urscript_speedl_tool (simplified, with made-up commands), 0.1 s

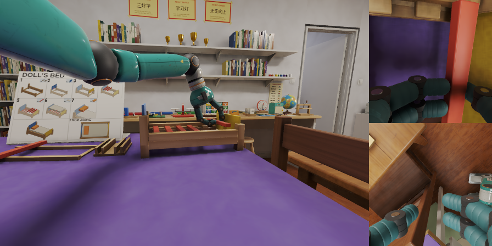R 401 -22 -24, 5 100 7, -56 9 -82, 25, tips 0 -22 145, 12 21 146, -12 21 147. L 105 94 581, 37 92 8, 90 -38 21, 12, tips 0 39 148, 12 9 130, -12 10 129. Base. Head 34 9. Camera 949, 0 15 99, 100 0 0

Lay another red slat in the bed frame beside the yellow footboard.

right: speedl(in_tool([0.000, 0.000, 0.000, 0.00, 0.00, 0.00]), a=5)
right: rq_move(204)
right: set_thumb([0.000, 0.000, 0.000])
right: set_index([0.000, 0.000, 0.000])
right: set_middle([0.000, 0.000, 0.000])
left: speedl(in_tool([-0.001, 0.000, 0.011, -0.06, -0.01, -0.01]), a=5)
left: rq_move(255)
left: set_thumb([0.000, 0.000, 0.000])
left: set_index([0.000, 0.000, 0.000])
left: set_middle([0.000, 0.000, 0.000])
set_base([0.000, 0.000, 0.00])
set_head([0.00, 0.00])
